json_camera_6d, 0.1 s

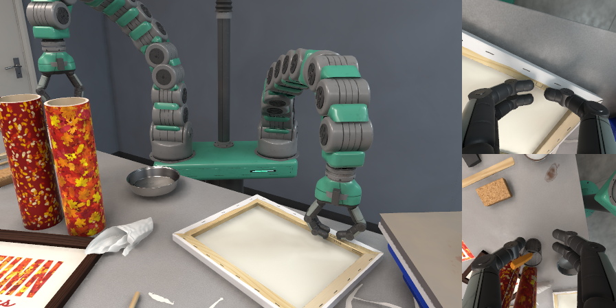R -486 -145 1039, -1 93 36, 77 -22 59, 43, tips 0 -30 146, 12 29 147, -12 29 147. L 224 184 795, -1 93 36, 92 15 -36, 14, tips 0 16 129, 12 -15 131, -12 -15 131. Camera 477, 1 -93 -36
{"right": {"position": [-0.486, -0.145, 1.039], "rotation": [-0.635, -0.288, 0.717, 0.772, -0.223, 0.595], "gripper": 0.043, "thumb": [0.000, -0.030, 0.146], "index": [0.012, 0.029, 0.147], "middle": [-0.012, 0.029, 0.147]}, "left": {"position": [0.224, 0.184, 0.795], "rotation": [0.390, -0.329, 0.860, 0.921, 0.145, -0.362], "gripper": 0.014, "thumb": [0.000, 0.016, 0.129], "index": [0.012, -0.015, 0.131], "middle": [-0.012, -0.015, 0.131]}}

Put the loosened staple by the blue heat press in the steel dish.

{"right": {"position": [-0.486, -0.145, 1.039], "rotation": [-0.635, -0.288, 0.717, 0.772, -0.223, 0.595], "gripper": 0.043, "thumb": [0.000, -0.031, 0.146], "index": [0.012, 0.029, 0.147], "middle": [-0.012, 0.029, 0.147]}, "left": {"position": [0.224, 0.186, 0.797], "rotation": [0.390, -0.329, 0.860, 0.921, 0.146, -0.362], "gripper": 0.014, "thumb": [0.000, 0.017, 0.130], "index": [0.012, -0.016, 0.131], "middle": [-0.012, -0.015, 0.131]}}
